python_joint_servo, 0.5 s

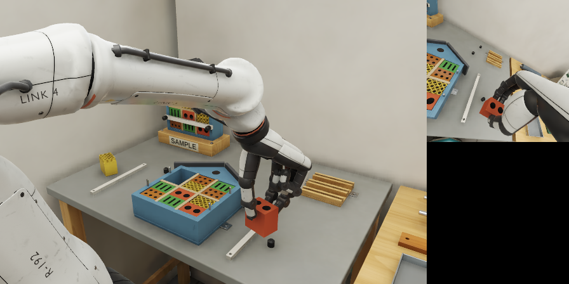R joints -8 -27 134 -25 51 7, 442 50 962, -11 1 -99, 99 -11 -11, 35, tips 21 36 176, 34 92 178, 9 93 178, -14 61 79, -31 60 72. Torso joints 392. Base. Camera -73 -354 1384, 63 67 -39, 73 -69 -2
arm.servo_j([-0.148, -0.471, 2.332, -0.428, 0.893, 0.129])
arm.gripper.move(0.035)
arm.move_thumb(0.021, 0.036, 0.176)
arm.move_index(0.034, 0.092, 0.178)
arm.move_middle(0.009, 0.093, 0.178)
arm.move_ring(-0.014, 0.061, 0.079)
arm.move_little(-0.031, 0.060, 0.072)
torso.move(0.392)
base.move(0.000, 0.000, 0.000)

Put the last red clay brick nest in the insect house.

arm.servo_j([-0.517, -0.313, 2.153, -0.584, 0.993, 0.391])
arm.gripper.move(0.021)
arm.move_thumb(0.023, 0.052, 0.173)
arm.move_index(0.033, 0.084, 0.176)
arm.move_middle(0.009, 0.086, 0.176)
arm.move_ring(-0.014, 0.062, 0.079)
